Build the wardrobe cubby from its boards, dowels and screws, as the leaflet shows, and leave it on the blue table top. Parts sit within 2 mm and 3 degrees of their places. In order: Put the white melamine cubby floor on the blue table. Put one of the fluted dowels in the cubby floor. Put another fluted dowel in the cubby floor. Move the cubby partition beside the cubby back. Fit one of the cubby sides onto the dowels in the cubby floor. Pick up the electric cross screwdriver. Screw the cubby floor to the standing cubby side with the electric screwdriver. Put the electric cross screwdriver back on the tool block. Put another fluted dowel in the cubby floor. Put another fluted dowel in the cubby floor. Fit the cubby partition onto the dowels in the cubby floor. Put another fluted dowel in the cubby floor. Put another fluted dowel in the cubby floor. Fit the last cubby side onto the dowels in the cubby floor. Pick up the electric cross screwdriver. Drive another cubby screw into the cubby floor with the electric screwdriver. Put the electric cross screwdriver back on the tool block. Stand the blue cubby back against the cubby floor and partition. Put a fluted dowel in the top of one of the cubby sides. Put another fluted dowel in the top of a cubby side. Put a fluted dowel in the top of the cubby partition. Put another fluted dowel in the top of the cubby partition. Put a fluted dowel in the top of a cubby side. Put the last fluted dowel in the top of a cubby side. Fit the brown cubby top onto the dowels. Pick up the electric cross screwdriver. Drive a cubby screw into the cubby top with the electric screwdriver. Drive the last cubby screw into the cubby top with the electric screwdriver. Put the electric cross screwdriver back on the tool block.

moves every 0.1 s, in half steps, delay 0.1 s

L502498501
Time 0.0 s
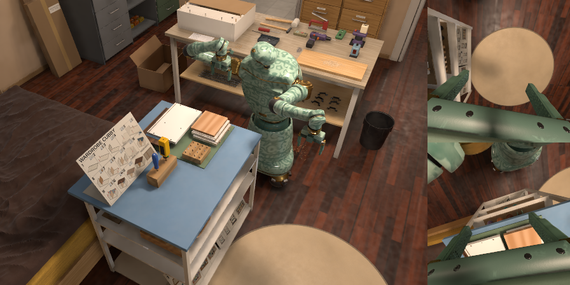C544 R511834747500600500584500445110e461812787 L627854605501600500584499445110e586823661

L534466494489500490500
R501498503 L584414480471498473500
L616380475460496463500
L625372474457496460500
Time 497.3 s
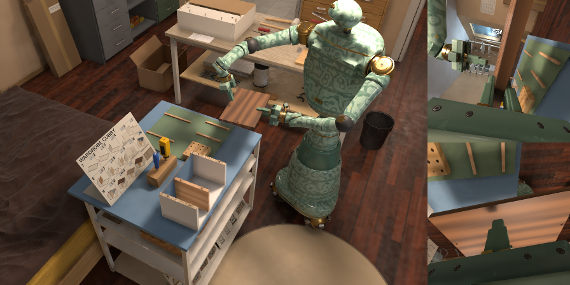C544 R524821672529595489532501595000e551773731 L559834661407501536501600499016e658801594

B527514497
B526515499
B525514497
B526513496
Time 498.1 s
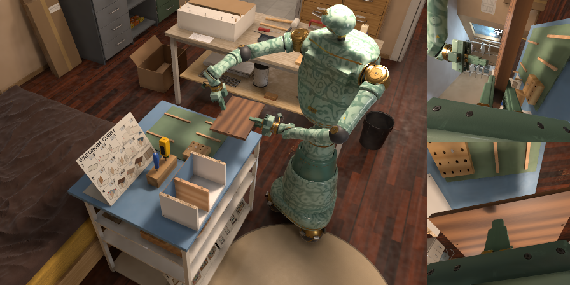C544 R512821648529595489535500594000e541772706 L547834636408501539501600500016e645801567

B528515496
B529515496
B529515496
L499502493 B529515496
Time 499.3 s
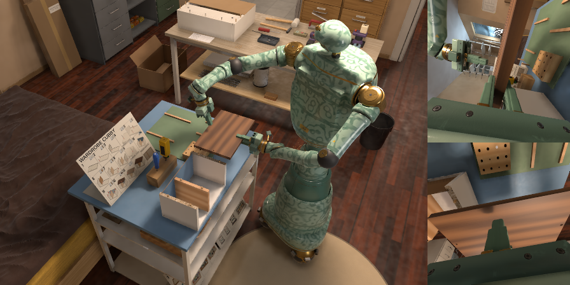C544 R495819616528595488539500592000e524773672 L529833602410500543500600500016e621801530

B530515496
L481510513 B531513492
R508496517 B529513493
L538482518 B526513496
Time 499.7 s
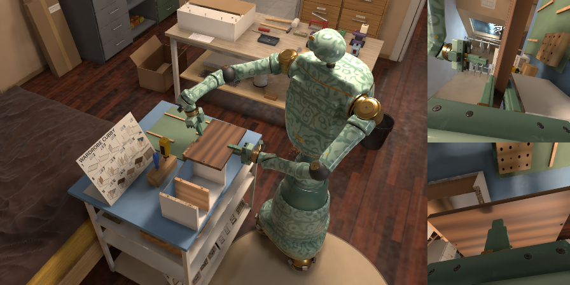C544 R482824600530595489539499592000e518773661 L515836586410502543502600501016e613801519

R538482518 L538482518 B524514495
B523516492
B524517490
B525513497
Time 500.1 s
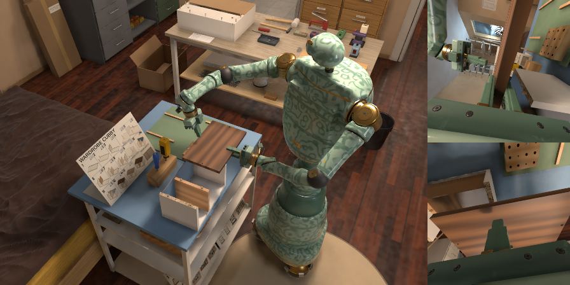C544 R482819595527595487541501591000e513773655 L516833582411500545500600499016e607802507

B525512499
B524510499
B523509499
B522510498
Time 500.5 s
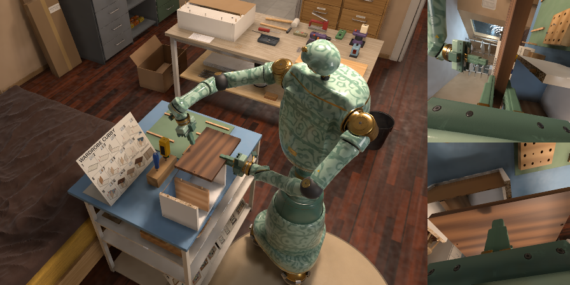C544 R474820582528595487542500591000e506773641 L507834568411500546500600500016e598802494

B522510498
B521510498
B520510498
B519510498
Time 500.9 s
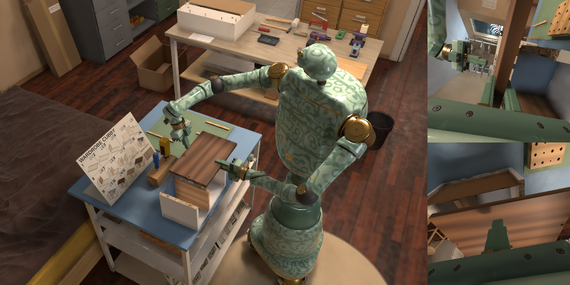C544 R468821574528595487542500591000e502773635 L502834560411501546501600500016e593802487

B518510497
B517509497
B517508498
B516508498
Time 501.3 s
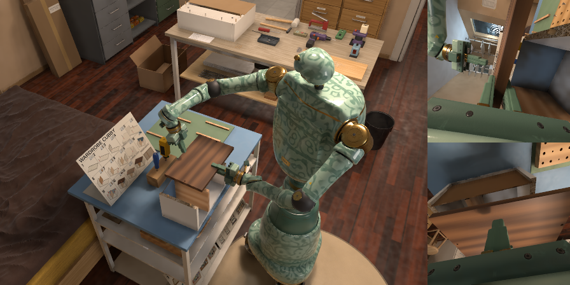C544 R464821568528595487543500590000e498773628 L497834553412501547501600500016e588802480

B514508498
B513507499
B513506499
B512506498
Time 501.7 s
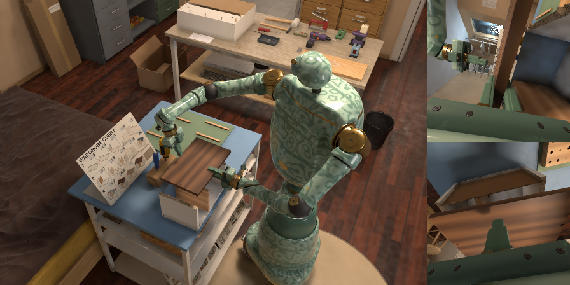C544 R460821562528595487543500590000e495773622 L494834547412501547501600500016e584802473

B510506498
B509505499
B508504499
B507504499
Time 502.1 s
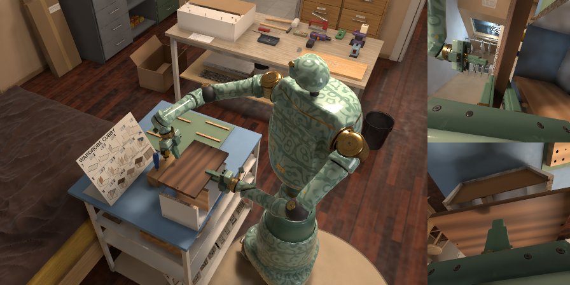C544 R457821558528595486544500590000e492773618 L491834543412501548501600500016e581802469

B506503499
B505502499
B504502500
B502502500
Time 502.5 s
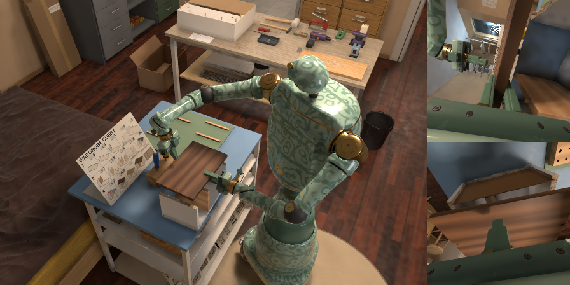C544 R456821556528595486544500590000e491773616 L489834541412501548501600500016e579802466

hold
hold
hold
hold
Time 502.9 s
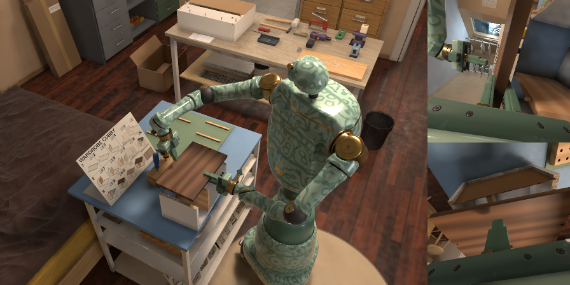C544 R456821556528595486544500590000e491773615 L489834540412501548501600500016e579802465

hold
R502512501 L505520504503496504500
R500522504 L507538512504492502500
R499526506498500499500 L509540513504492502500
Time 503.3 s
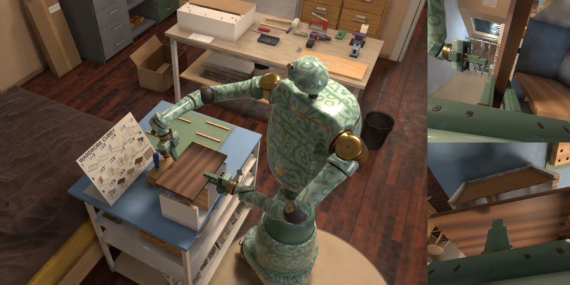C544 R455822556528595486544500590000e491774615 L489836541412500547500600500016e579803467

R500526504 L505532509504496502500
R501524503 L503528504504498502500
R501522503499500502500 L504522502
R501516503 L504510502
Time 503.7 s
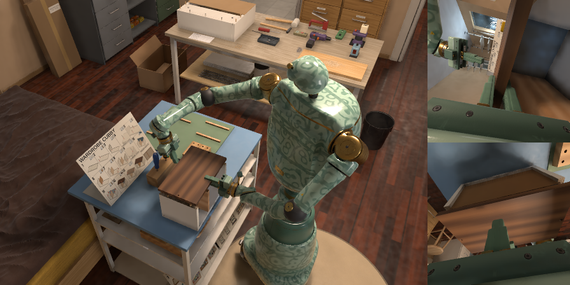C544 R455827557528595486544500590000e492776615 L490844543410501543502600502016e581808473

L502502501
hold
hold
hold
hold
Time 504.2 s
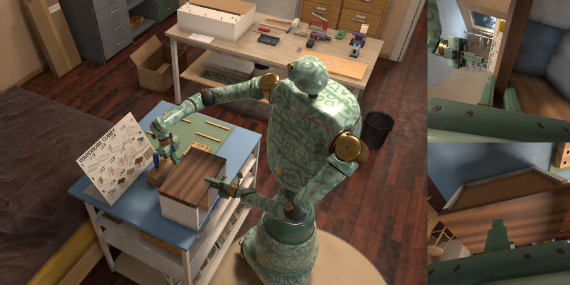C544 R455829557528595485544501590000e492777615 L490846543410501543502600502016e581808473

hold
hold
R503502499
R503504499
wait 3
L502500501
L502502501
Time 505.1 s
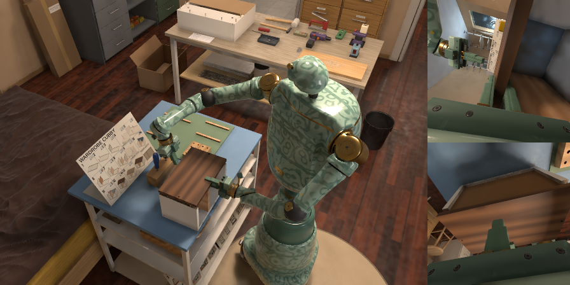C544 R455829557528595485544501590000e492777615 L490846543410501543502600502016e581808474

hold
L500500500
L500502500
L502504501
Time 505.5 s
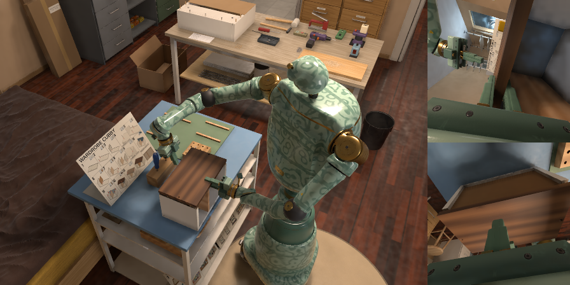C544 R455829557528595485544501590000e492777615 L490847543410501543502600501016e581809474

L502506501
L501506498
L501506498
L501508498
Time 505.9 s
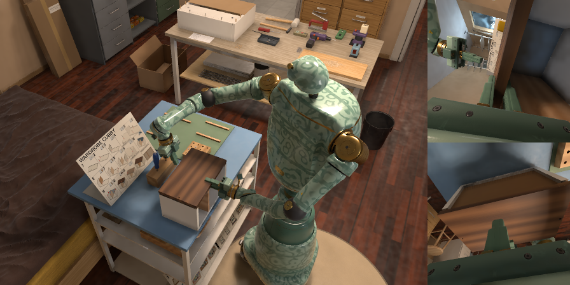C544 R455829557527595485544501590000e492777615 L490848543410500543501600501016e581809475

hold
hold
hold
R505522498
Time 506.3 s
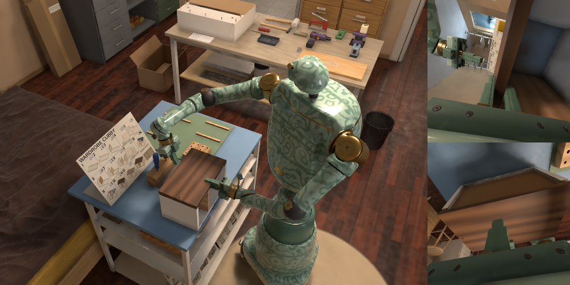C544 R455829557527595485544501590000e492778615 L490848543410500543501600502016e581809475

R510544498498500499500
R510548498
R506540496
R504532497
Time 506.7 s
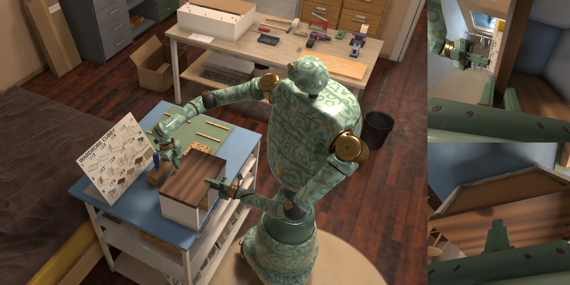C544 R457837556528595484544502590000e493781615 L490848543410500543501600502016e581809475

R502526501
R499516502
hold
hold
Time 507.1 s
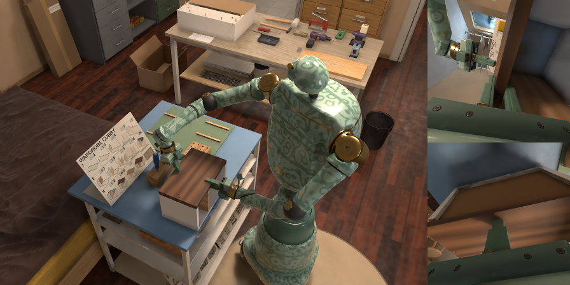C544 R457841556528595484544502590000e494784614 L490848543410500543501600502016e581809475

hold
R501510498 L500514500
R501518498 L500520500500500500500
R503524499 L500526500501500498500
R503528499500500500500 L500530500
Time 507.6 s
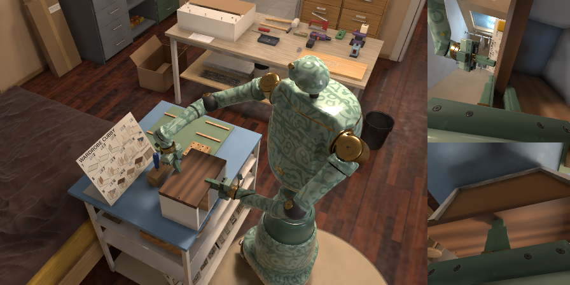C544 R457842556527595484544502590000e494784614 L490848543410500543501600502016e580809476

R503530499 L500532500501500498500
R503532499 L500536500
R503534499 L500538500
R503536499 L500538500
